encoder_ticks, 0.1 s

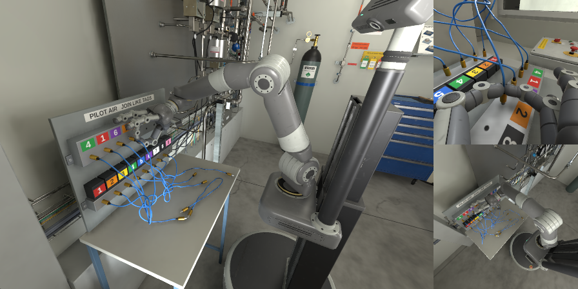R joints -47 26 -54 100 -63 -100 91, 621 283 1032, 15 88 -46, -4 47 88, 0, tips 0 -15 158, 30 95 176, 0 7 161, -30 95 177. Torso joints 561. Camera 97 750 1353, 36 -82 -45, -90 -43 6
1514,2344,1428,3185,1334,908,3079,0,0,-15,158,30,95,176,0,7,161,-30,95,177,561

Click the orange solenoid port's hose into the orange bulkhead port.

1521,2348,1431,3178,1337,906,3082,0,0,2,148,30,95,176,0,-18,143,-30,96,176,561
